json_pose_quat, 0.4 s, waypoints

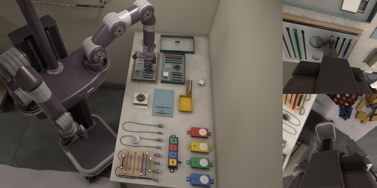R 320 -135 1053, 0 0 -100, 0 -100 0, 94. L 110 519 852, 0 0 -100, 68 -73 0, 3. Base. Camera 853 -194 2146, -41 36 -84, 66 75 0
{"right": {"position": [0.320, -0.135, 1.053], "rotation": [0.001, 1.000, 0.000, 0.000], "gripper": 0.094}, "left": {"position": [0.110, 0.519, 0.852], "rotation": [0.002, 0.931, 0.364, 0.002], "gripper": 0.003}, "base": [0.000, 0.000, 0.000]}

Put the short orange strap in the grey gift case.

{"left": {"rotation": [0.003, 0.931, 0.364, 0.002], "gripper": 0.018}}
